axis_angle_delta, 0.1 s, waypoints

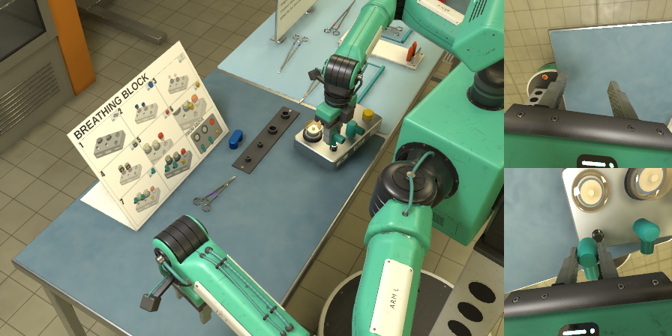R 382 15 114, 0 0 -100, -4 -100 0, 29. L 274 624 181, -1 -1 -100, 100 -8 -1, 62. Base. Camera -156 938 1158, 44 -50 -75, -75 -66 0

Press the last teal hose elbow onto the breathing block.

right position: -0.2 -1.7 -0.2; rotation: 0.00 0.01 1.00 9.1; gripper: 0.0
left position: 0.0 0.0 0.0; rotation: 0.81 -0.12 -0.58 0.5
base: 0.0 0.0 0.0
